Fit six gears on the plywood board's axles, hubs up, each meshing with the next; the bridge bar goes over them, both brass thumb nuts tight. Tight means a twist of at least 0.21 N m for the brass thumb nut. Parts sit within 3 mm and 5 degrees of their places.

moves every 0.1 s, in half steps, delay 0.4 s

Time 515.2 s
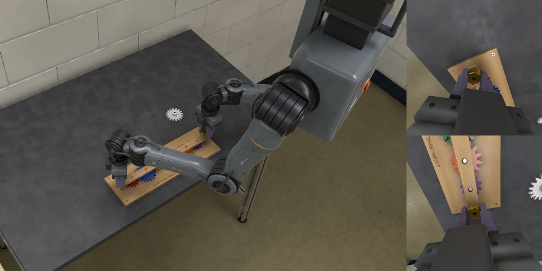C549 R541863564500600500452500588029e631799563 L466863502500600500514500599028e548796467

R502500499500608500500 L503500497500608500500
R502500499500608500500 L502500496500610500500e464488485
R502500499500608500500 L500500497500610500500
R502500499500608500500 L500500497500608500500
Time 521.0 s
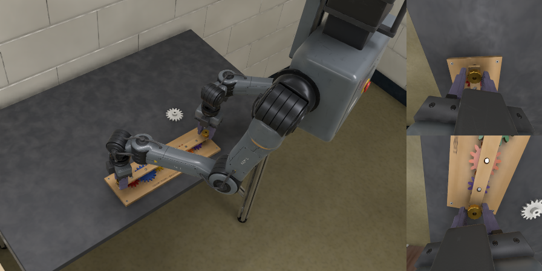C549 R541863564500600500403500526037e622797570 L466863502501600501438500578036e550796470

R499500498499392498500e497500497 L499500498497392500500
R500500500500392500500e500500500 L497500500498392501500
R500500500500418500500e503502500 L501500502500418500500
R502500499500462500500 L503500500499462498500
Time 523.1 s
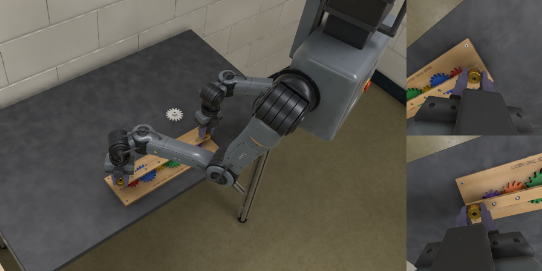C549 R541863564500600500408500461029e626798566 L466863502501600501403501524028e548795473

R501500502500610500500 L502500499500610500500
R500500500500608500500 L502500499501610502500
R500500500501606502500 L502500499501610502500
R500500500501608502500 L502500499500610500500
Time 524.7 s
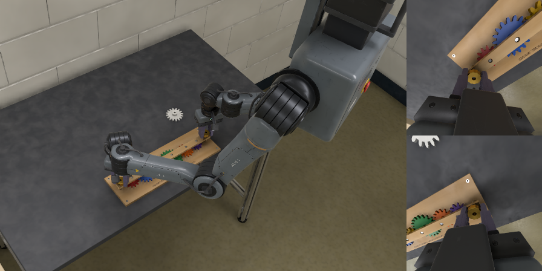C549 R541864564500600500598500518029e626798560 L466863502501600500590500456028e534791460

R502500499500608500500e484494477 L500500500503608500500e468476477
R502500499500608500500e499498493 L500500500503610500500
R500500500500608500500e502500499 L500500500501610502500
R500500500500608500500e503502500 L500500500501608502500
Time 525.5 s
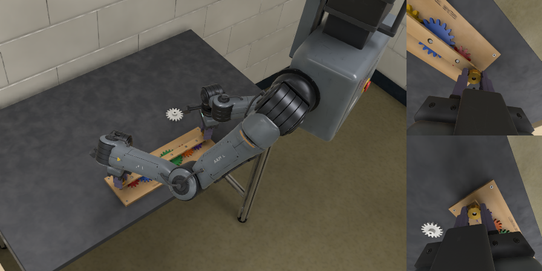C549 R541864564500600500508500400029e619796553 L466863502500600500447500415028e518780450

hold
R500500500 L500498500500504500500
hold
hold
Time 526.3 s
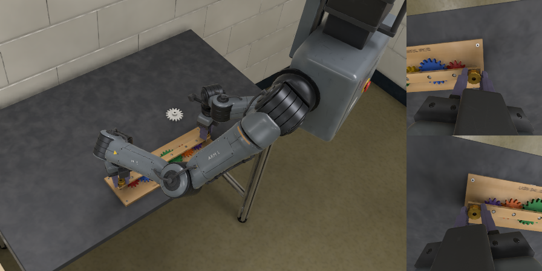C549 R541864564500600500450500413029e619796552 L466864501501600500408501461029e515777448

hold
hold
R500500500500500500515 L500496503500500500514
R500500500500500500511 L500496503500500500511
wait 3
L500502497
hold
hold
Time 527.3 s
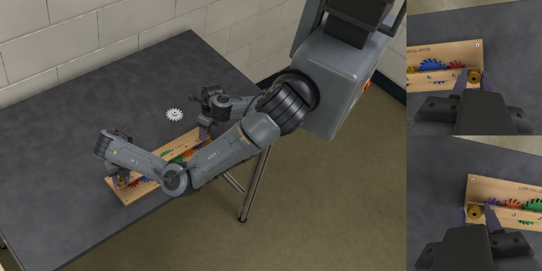C549 R541864564500600500450500413044e619796552 L466863502500600500408501461043e514777448

R498484501501492502530e510506531 L502486499500492500530
R498458501501478502500e516510575 L502460499500478500500
R514450501500468500500e524508592 L485442504500468500500e480482498
R540460498499464498500 L458436506500464500500e451454507
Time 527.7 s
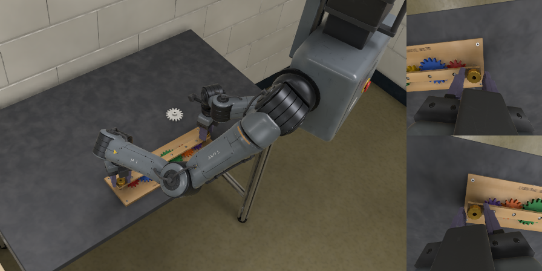C549 R541864564500600500450500413040e619796552 L466863502501600500408501461040e514777448

R557468494499462498500 L440434506500462500500e432430509
R563470492499464498500 L436436504499462498500e432420512
R549478493499472498500 L452452501499472498500e452438511
R523490496 L479476499
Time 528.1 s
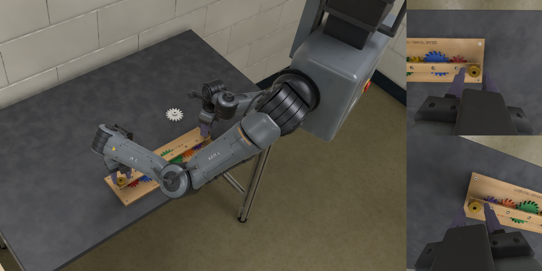C549 R543855564500600501466501406057e625798570 L464854502500600501417500445048e510773448

R507498496
L500500500500500500500
hold
hold
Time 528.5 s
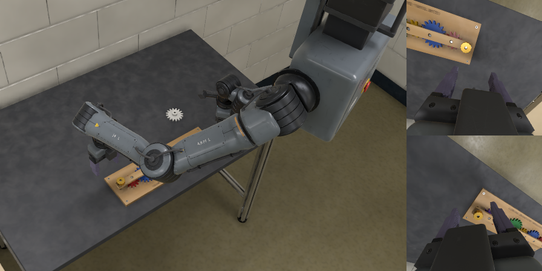C549 R554850563500600501489501401070e633797580 L452842503500600500432500427070e499760450

hold
L500502500
hold
L501502502
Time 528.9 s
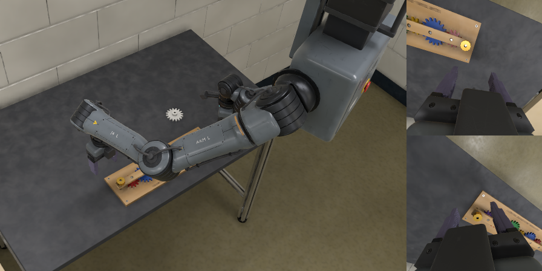C549 R555850562500600500489500401070e633797580 L452842503500600500432501427070e499760450

hold
hold
hold
hold
hold
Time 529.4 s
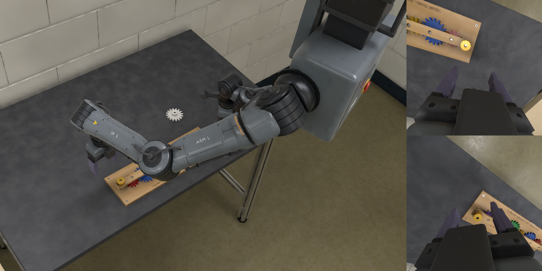C549 R555850562500600500489500401070e633797580 L452842503500600500432501427070e499760450

hold
hold
hold
hold
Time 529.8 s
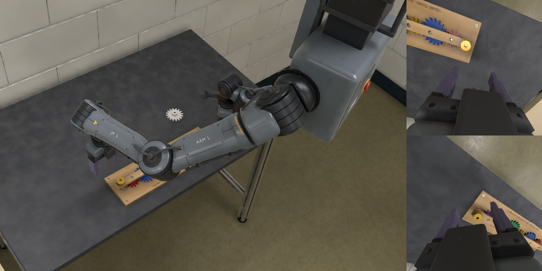C549 R555850562500600500489500401070e633797580 L452842503500600500432500427070e499760450

hold
hold
hold
hold
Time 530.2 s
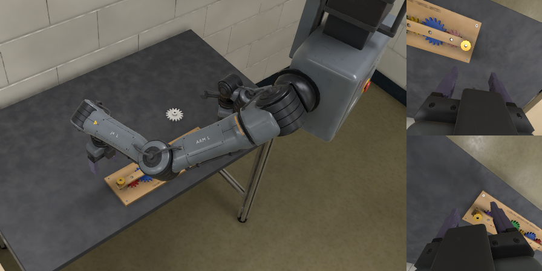C549 R555850562500600500489500401070e633797580 L452842503500600500432501427070e499760450

done
